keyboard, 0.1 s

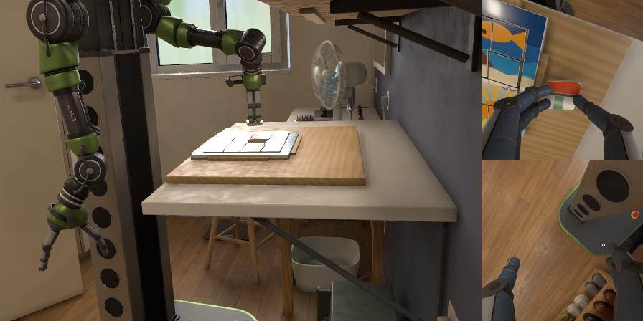R -441 497 1069, -4 99 12, 88 -3 47, 126, tips 0 -75 146, 12 74 147, -12 74 147. L 30 237 1484, 0 100 -1, 0 1 100, 32, tips 0 24 145, 12 -25 147, -12 -25 147. Base. Camera 1166, -1 25 97, 100 5 0

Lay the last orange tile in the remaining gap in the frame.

L> r3 s14 e8 x15
